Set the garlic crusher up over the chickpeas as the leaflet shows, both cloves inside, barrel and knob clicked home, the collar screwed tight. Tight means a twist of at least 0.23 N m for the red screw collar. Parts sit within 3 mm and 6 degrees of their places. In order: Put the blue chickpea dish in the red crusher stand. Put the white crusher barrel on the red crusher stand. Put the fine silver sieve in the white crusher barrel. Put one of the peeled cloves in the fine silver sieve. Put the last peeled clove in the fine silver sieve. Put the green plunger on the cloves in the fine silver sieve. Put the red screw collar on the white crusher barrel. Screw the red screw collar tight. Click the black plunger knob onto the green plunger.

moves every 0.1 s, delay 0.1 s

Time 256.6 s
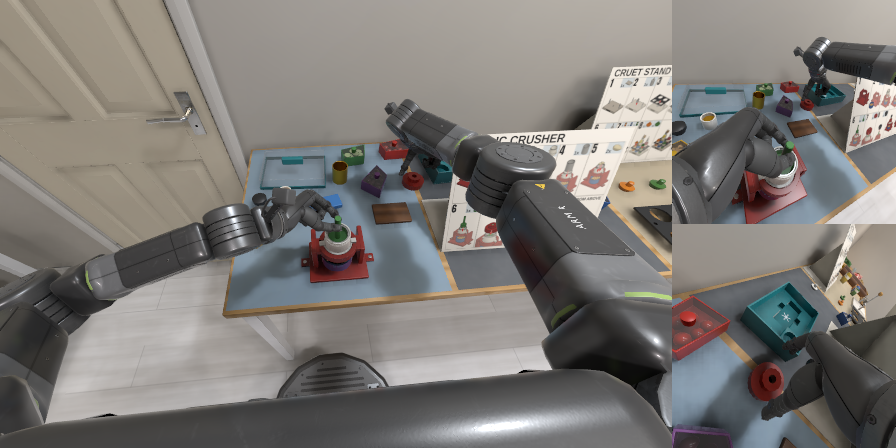C554 R566633403500600500594500533096t515491624i524602626m506603625r490540566l478539560e567568320 L501608330576565500499500400002t516466624i516443625m506455562r490457556l478458551e392592278 E495553

hold
hold
R500501499500496500500t500506500i500497500m500495500 L500498499t502489497i502510497
R499505498499492500500 L500497499t501500500i500501500
R500510498499487499500i500496500m500496500 Lt500501500i500499500
R500514497500485499500t500503500i500499500l501500499 Lt500501500
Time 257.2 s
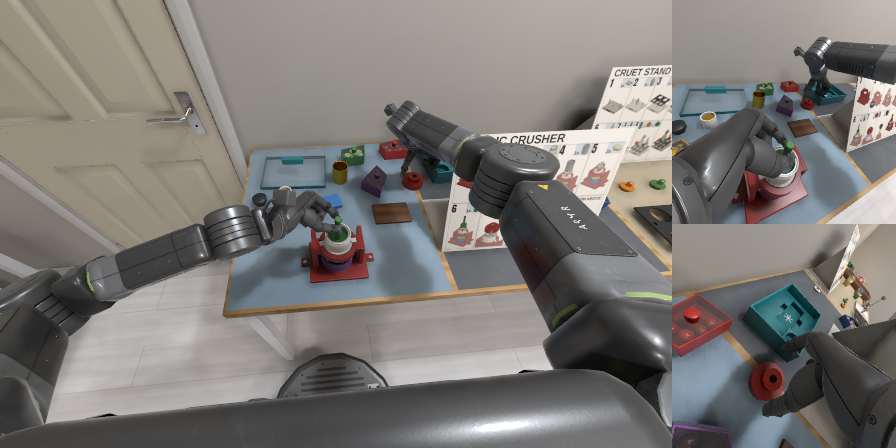C554 R566634403500600500592500538088t516496624i524599626m506599625r490540566l478539560e569568320 L501608330576565500499500400003t516466624i517442626m506455562r490457556l478458551e392592278 E495553

R499516498500486500500t499500500i500499500 Lt500501499i500498499
R499517498500489501500e508505497 L499497498t500502500i499498500
R499517499500494500500 L494489498t500508500i499490500m500501504r500502504l500502503
R500514499 L487481500t499513500i499486500r500501503l500501503
R499508499 L479478504500499500500t499516500i499483500m500501508r500502507l501502506
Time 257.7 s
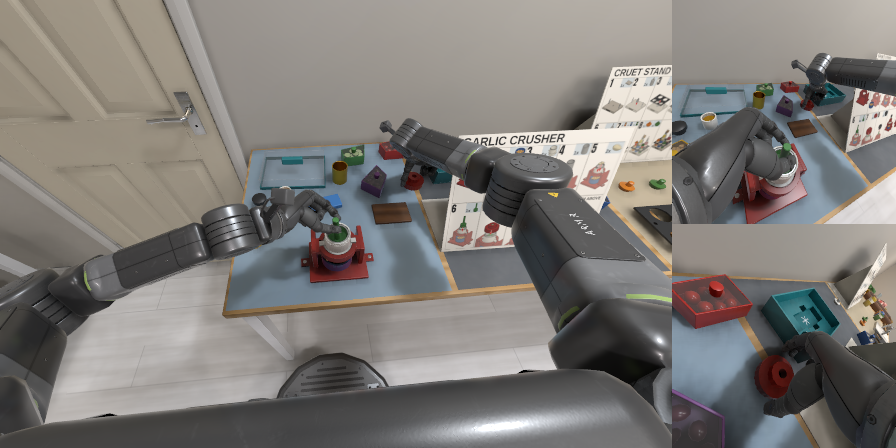C554 R566643403500600499583500556085t515497624i523597626m506598625r490540566l479539559e574571318 L500606330576565500499500400010t516471624i516437626m506455563r490457557l478459551e390591278 E495553

L473481508500497500500t500517500i500483500r500500504l501500503
Rm500499500 L466494515500494500500t500518500i500483500m500500506r500500504l500500503
L462509522500492500500i500487500r500500502l500500502e481490481
L459518527500491499500m500500502r500500502e484493481
L458520528500490499500m500500501
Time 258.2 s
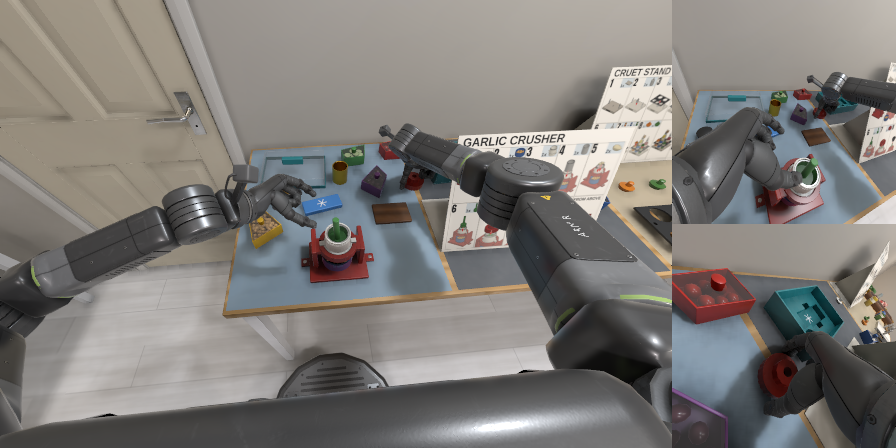C554 R566645403501600499583500556085t515497624i523597626m506597625r490540566l479539559e573573318 L486601337575566505507500400048t515496624i515410626m506456573r490459564l478460557e382584273 E495553

L459520528500490500500r500501501l501500501
L460519528501490500500r500501501
L460519528501490500500r500501501
L459519528500490500500l500501501
L459518527500490500500
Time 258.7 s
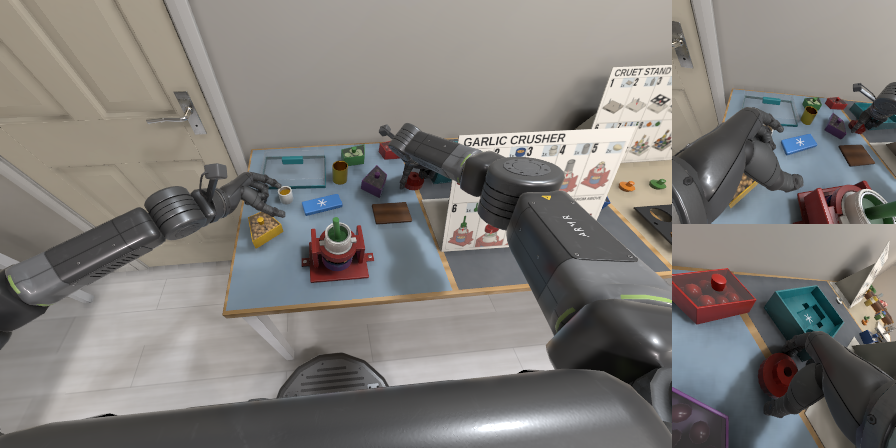C554 R566645403501600499583500556085t515497624i523597626m506597625r490540566l479539559e573572318 L464612352574565518524500403052t515499624i515408626m506456574r490460566l479460559e377583265 E495553

L460519527500490500500
L461519527500489500500e501502500
L461519528500490500500
L463520528501490500500
L468522526501491500500
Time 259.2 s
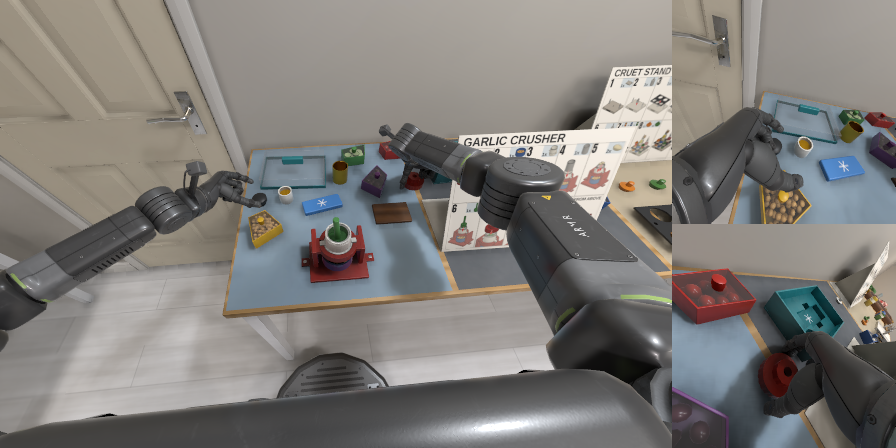C554 R566645403501600499583500556085t515497624i523597626m506597625r490540566l479539559e573572318 L443622368570565531540500409052t515499624i515408626m506456574r490460566l478461560e377583264 E495553

L483522519500494500500
L498520512500497500500
L505512504
L503504500
L501498499
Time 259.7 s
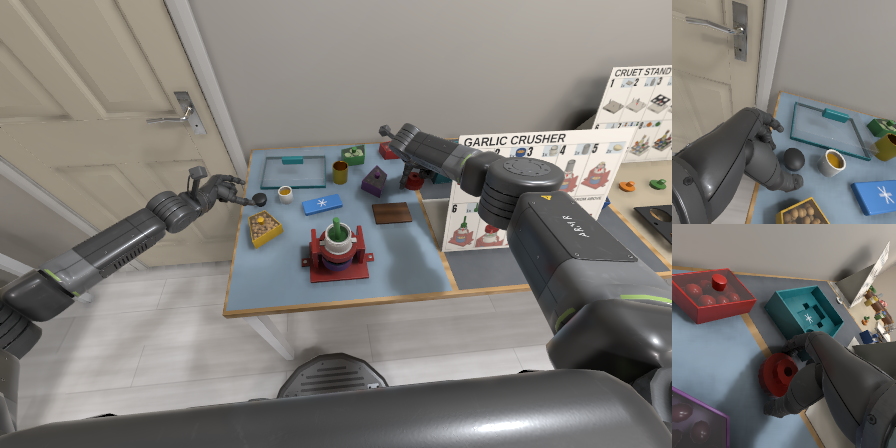C554 R566645403501600499583500556085t515497624i523597626m506597625r490540566l479539559e573572318 L435633377567564537548500412052t515499624i515408626m506456574r490460566l478461560e382588267 E495553

hold
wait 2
L501498500
hold
L501498499
hold
